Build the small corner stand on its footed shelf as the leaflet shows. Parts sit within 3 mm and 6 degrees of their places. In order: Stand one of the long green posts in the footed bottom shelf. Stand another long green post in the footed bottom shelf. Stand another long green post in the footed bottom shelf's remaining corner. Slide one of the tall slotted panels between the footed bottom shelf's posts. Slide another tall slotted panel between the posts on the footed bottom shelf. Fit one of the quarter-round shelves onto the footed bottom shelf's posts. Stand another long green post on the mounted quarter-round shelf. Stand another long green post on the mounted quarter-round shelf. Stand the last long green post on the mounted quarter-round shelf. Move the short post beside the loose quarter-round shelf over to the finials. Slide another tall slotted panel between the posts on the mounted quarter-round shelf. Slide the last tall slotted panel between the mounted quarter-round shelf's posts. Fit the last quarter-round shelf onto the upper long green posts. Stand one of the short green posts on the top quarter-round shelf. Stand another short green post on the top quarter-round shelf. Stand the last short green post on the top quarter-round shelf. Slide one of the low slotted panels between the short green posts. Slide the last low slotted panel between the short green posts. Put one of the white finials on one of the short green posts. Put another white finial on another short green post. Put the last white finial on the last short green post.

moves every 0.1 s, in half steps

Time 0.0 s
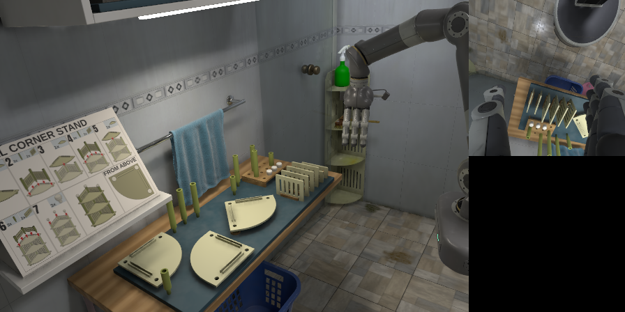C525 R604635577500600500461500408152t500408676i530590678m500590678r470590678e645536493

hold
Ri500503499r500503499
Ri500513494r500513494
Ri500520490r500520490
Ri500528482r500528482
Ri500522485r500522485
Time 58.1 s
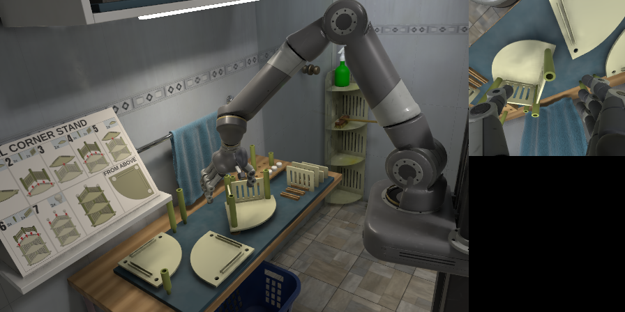C525 R483655527487595528407498463125t500423676i530572678m500571678r470573678e568528491

R502492460497464490500t500506500i500488500m500488500r500488500
R500492460497464492500t500507499i500488500m500489500r500488500
R501494462497464492500t500508499i500488500m500489500r500488500
R503494462499464492500t500509499i500488500m500488500r500488500
R502494460499464492500t500509500i500488500m500488500r500488500
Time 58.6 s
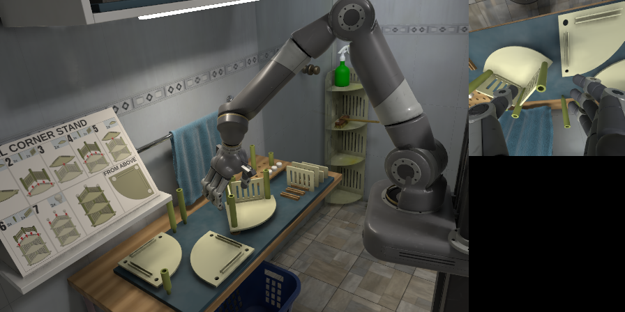C525 R483653515485596522426504433099t500433676i530555678m500555678r470555678e571526490

R502494460501464492500t500510500i500488500m500488500r500488500e507498505
R500494460501464490500t500511500i500488500m500488500r500488500e504498504
R500494460501464490500t500511500i500488500m500488500r500488500e502498498
R500494460501464492500t500511500i500488500m500488500r500488500
R502494460503464494500t500512500i500488500m500488500r500488500
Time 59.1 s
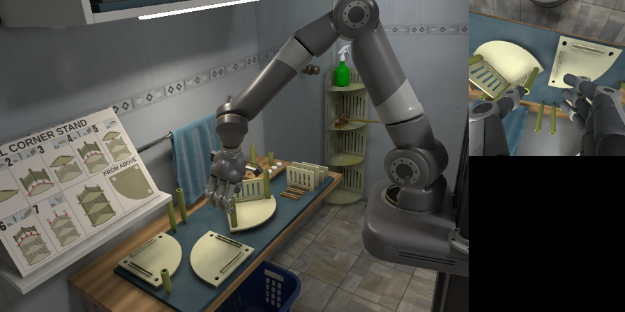C525 R483652504486597519454510412067t500447676i530537678m500537678r470537678e572525490

R502496460503464494500t500512500i500495500m500495500r500495500
R500496458503464492500t500512500i500495500m500495500r500495500
R502498460503464492500t500512500
R502500460505464493500t500512500
R502504460505464493500t500503499i500498499m500498499r500497499
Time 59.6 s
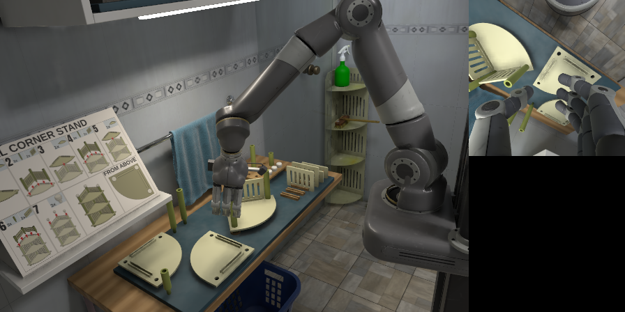C525 R484651493487597518488516402042t500463676i530529678m500529678r470529678e572525488

R500506458505464493500t500507498i500495499m500495499r500495499
R501510462506466495500t500502500i500499500m500499500r500499500
R503512462506464495500t500508499i500497500m500497500r500498500
R503518462508464495500t500501501i500502501m500503501r500502501
R501522466508464497500t500501500m500502500
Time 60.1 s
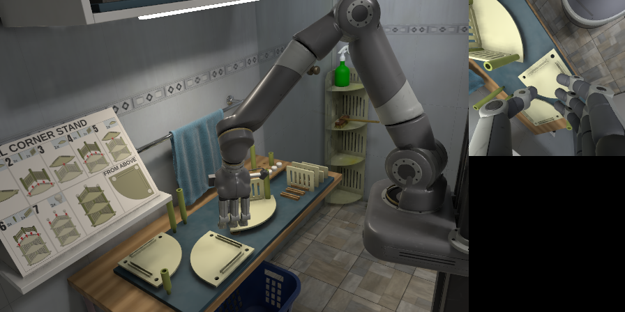C525 R484653483486597519519521404033t500469675i530526678m500526678r470526678e570525486

R501526470508464497500
R504530474508464497500m500501500
R502534478508464499500
R500536482508464499500
R503538486508464499500
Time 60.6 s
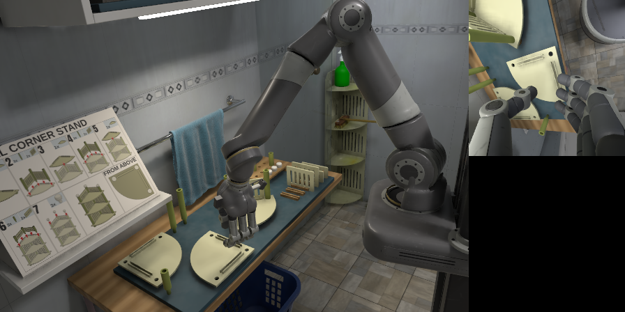C525 R484662476481596521551528419036t500469675i530528678m500528678r470528678e564528486

R501542490508464499500
R501548492508466501500e473518508
R501558494506470501500e465522509
R502550498504480502500
R500528498502490502500
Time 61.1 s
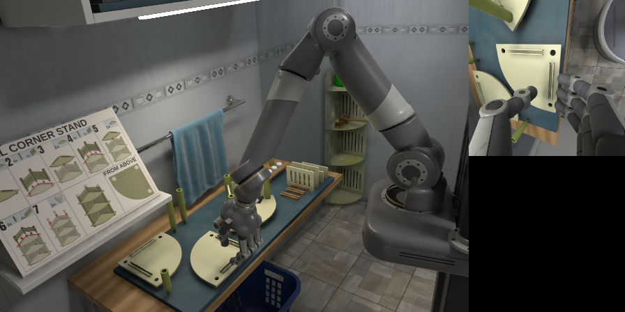C525 R484676473474594521574533441036t500469675i530528678m500528678r470528678e556533487

R502510500
hold
hold
hold
R500518500
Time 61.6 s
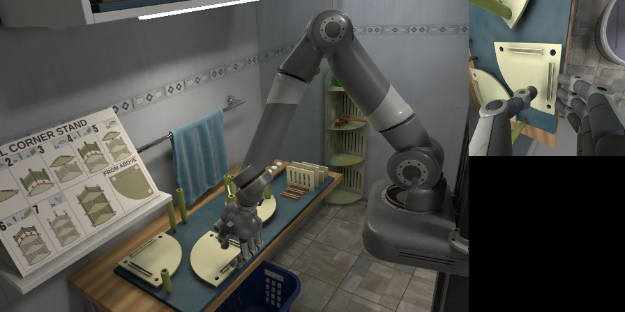C525 R485678473474594520575533442036t500469675i530528678m500528678r470528678e555533487

R502536500
R500538500
R500530500t500503501i500498500m500498500r500498500
R500528500t500503499i500497499r500497499
R500528502t500502500i500498500m500498500r500498500
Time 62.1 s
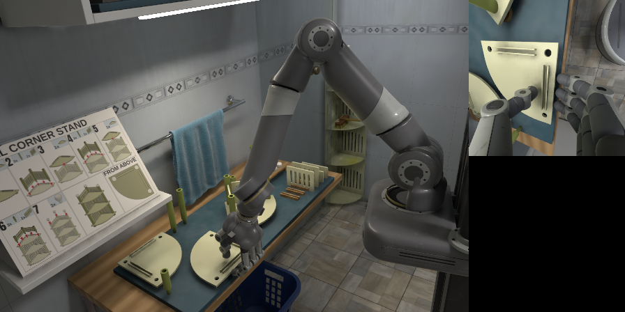C525 R485687473474594521574533442033t500471676i530527678m500527678r470527678e548538487

R500516500t500504499i500497499m500497499r500497499
Rt500509498i500495499m500495499r500495499
Rt500501500i500499500m500499500r500499500
Rt500497501i500498501m500498501r500497501
R500500500t500500501i500500501m500500501r500499500
Rt500509498i500496499m500496499r500495499
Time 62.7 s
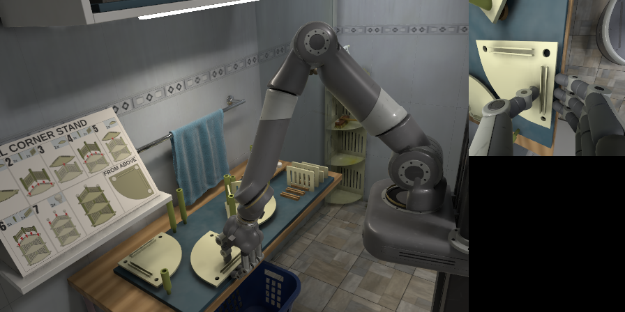C525 R485689473474594520575533442028t500473675i530523678m500524678r470523678e547539487

Rt500517494i500492497m500492497r500493497
R500498500t500519493i500491497m500491497r500491497
R502488500t500519493i500490497m500490497r500489497
R500478500t500518493
R500470500i500489497
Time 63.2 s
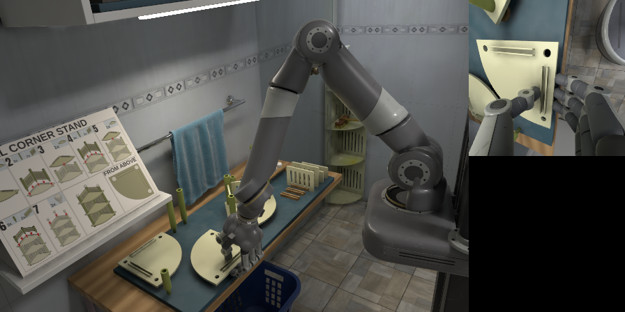C525 R485686473474594520574533442022t500477675i530522678m500522677r470522678e548538487

R500470500
R500482500
hold
hold
R500498500
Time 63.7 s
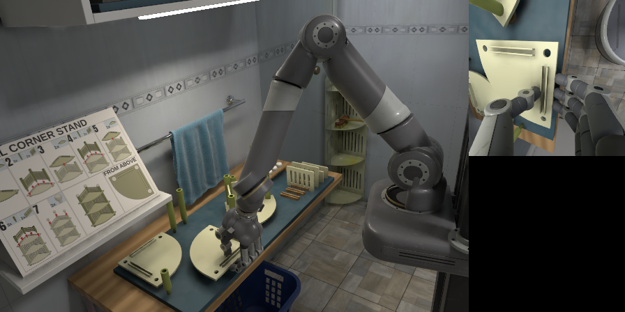C525 R485683473474594520575533442022t500477675i530522678m500522677r470522678e551536487

R500492498
R491470489500508500500
R482446480500516500500
R480438474500524502500
R482442474500532502500
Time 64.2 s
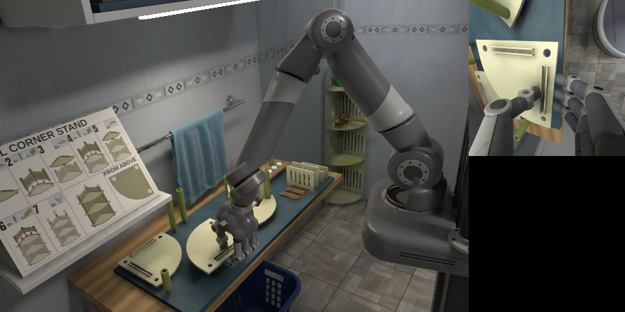C525 R482673470476594523568533434022t500477675i530522678m500522677r470522678e555532484

R484448477500536500500
R486456483502538500500
R487460485502538500500
R487462485500536500500
R487462487500536500500
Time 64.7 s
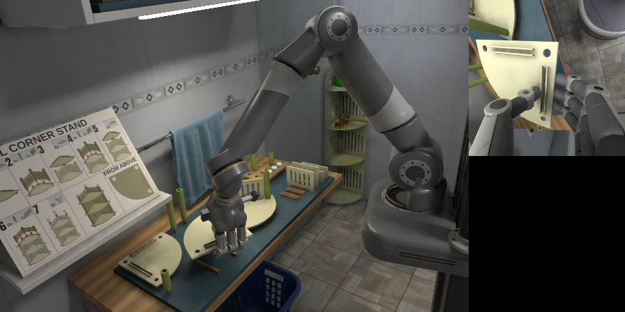C525 R478661465485594529541533415022t500477675i530522678m500522677r470522678e555531479

R487462489502536500500
R489462491502536500500e489506493
R489462493500536500500
R490460499500536500500
R490460501500536500500
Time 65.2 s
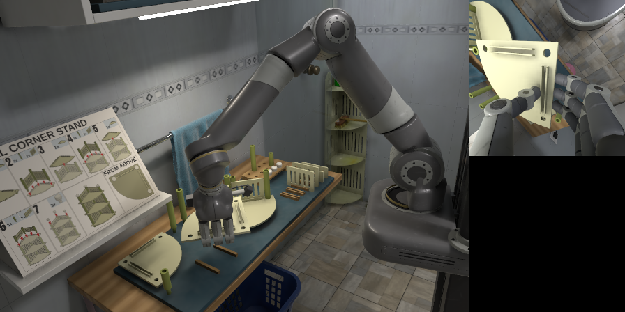C525 R475650463496595532509533406022t500477675i530522678m500522677r470522678e553532477

R493462509502536500500
R495464516502534500500
R498470524502536500500
R501474530500536500500
R503480534500536500500
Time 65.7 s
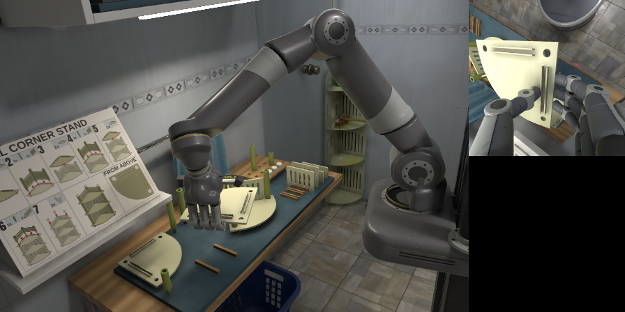C525 R475641467507595532477533408022t500477675i530522678m500522677r470522678e553532476

R504484540502536500500
R506490540502536498500
R508494539500536498500
R508498539500536500500
R508498541502536500500
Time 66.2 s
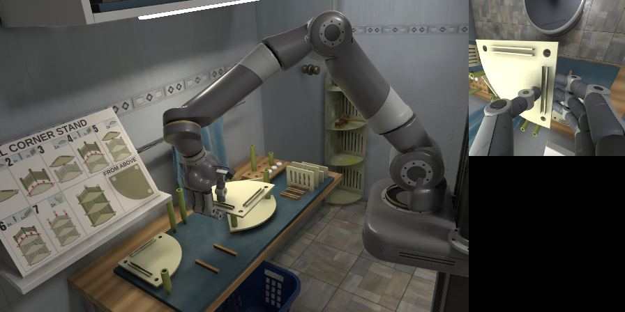C525 R476639477517595527449532420022t500477675i530522678m500522677r470522678e552533479

R510500541502536498500
R510500541502536498500
R510500541500536500500
R508502541500536500500
R510502539500534500500
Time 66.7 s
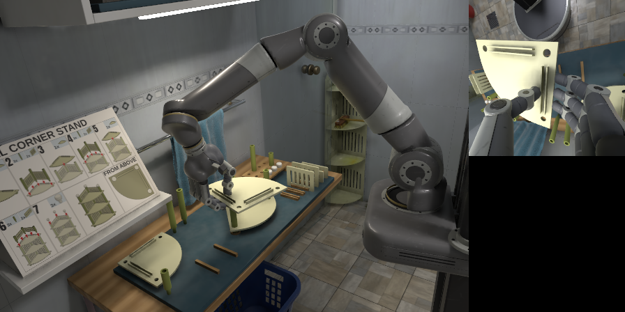C525 R479639489527594519423533445022t500477675i530522678m500522677r470522678e551535483

R510502539502534498500
R510500541500536498500
R508502541500536500500
R510502541500536500500
R512500539500536500500
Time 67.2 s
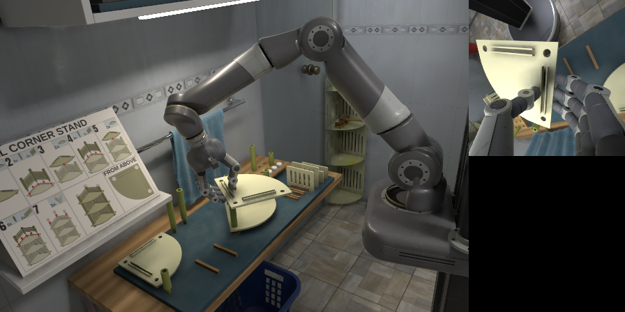C525 R482640500532594509409533474022t500477675i530522678m500522677r470522678e551536488

R510500541500536500500e502508526
R510502541500536498500e502508528
R510502541500536498500
R510502539500536500500
R510500541500536500500
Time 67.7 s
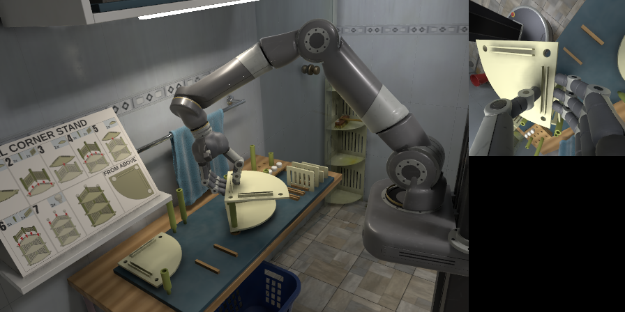C525 R485641511533594497406533507022t500477675i530522678m500522677r470522678e552538495

R512500541500536500500
R512502541500536498500
R512502541500536498500
R510502541500536500500
R512502541500536500500
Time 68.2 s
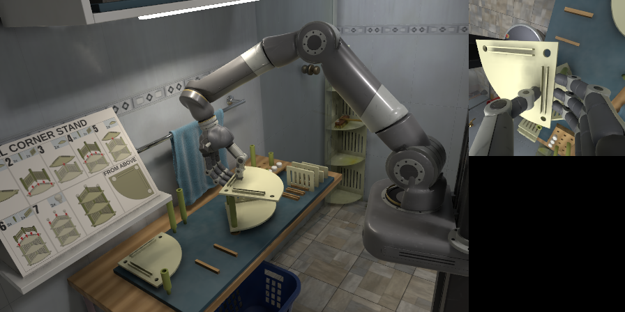C525 R487641522530594486414533539022t500477675i530522678m500522677r470522678e553540500

R512500539500536500500
R510500541500536500500
R510500541500534500500t500517494r500489496
R512502539500534500500
R512502539500536500500
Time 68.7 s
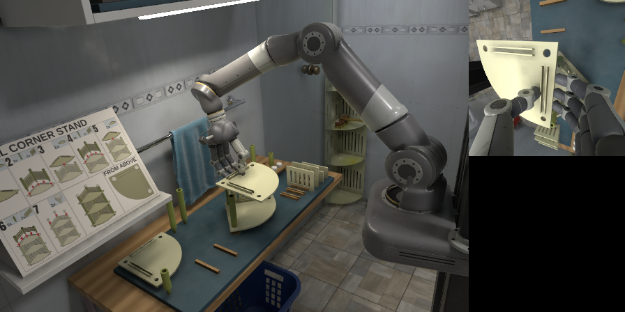C525 R490642533524594477432533565022t500476675i530522678m500522677r470522678e555541505

R512502541500536500500
R512502541498536500500
R512502539498536500500
R514502541500536500500
R514502543500536500500
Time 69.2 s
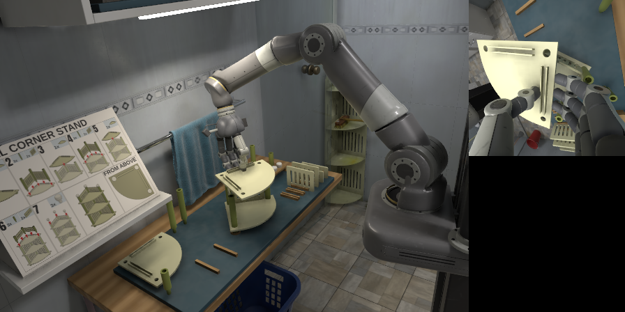C525 R493643543515594471456533583022t500476675i530522678m500522677r470521678e558542510

R514504549500536500500
R515508557500536500500
R518514563500530500500
R518518563500522500500
R510514541500514500500
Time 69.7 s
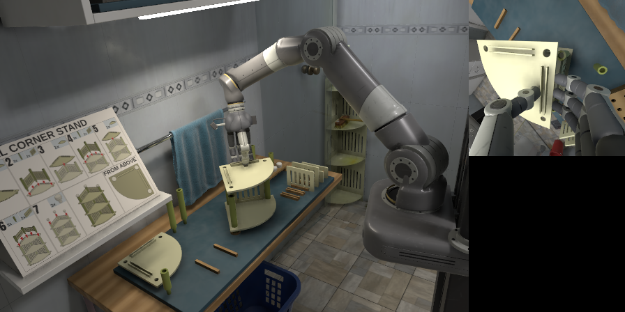C525 R497646560505594467485533593022t500476675i530522678m500522677r470521678e559546517

R505510516
hold
hold
hold
hold
hold
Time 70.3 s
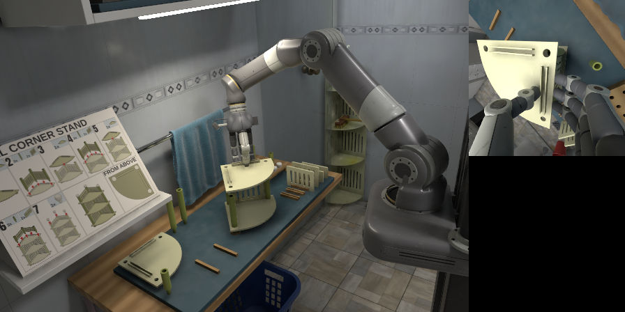C525 R498647562505595468488533594022t500476675i530522678m500522677r470521678e559547518

hold
R500510500498500500500
R500522500
R498526500498500500500
R498520500
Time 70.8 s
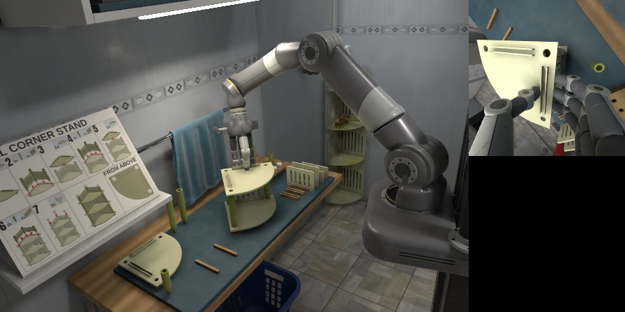C525 R498652562505594467488534593022t500476675i530522678m500522677r470521678e558548519

R500516500498500502500e505508512
R502516500
R502512500
R500506498
hold
